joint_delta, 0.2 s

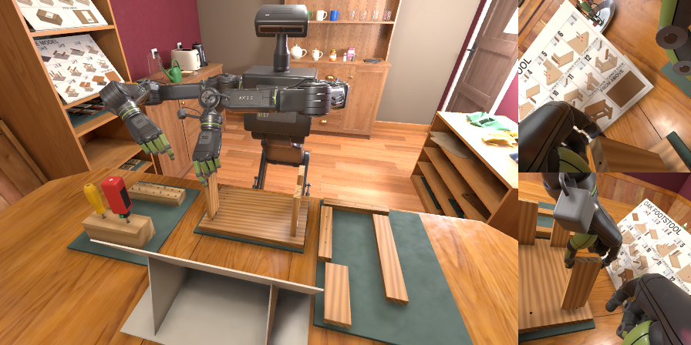R joints 83 71 -68 93 123 -76 -27, 449 -291 1008, -17 25 -95, 59 80 11, 45, tips 15 6 121, 15 89 123, 7 43 74, -10 40 66, -21 39 59. L joints 104 -9 -94 78 67 -91 85, 486 -133 968, 0 14 -99, -100 0 0, 36, tips 14 -12 124, 15 -81 126, 6 -45 63, -10 -43 56, -22 -41 51. Torso joints 350. Base. Camera 1055 164 1397, -81 -20 -56, -24 97 0

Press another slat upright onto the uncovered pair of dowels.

R500500500500500500500501t500500500i500500500m500500500r500500500l501500500 L501501501501502497501485t503478497i502522497m500499500r500500500l500500500 B500500500
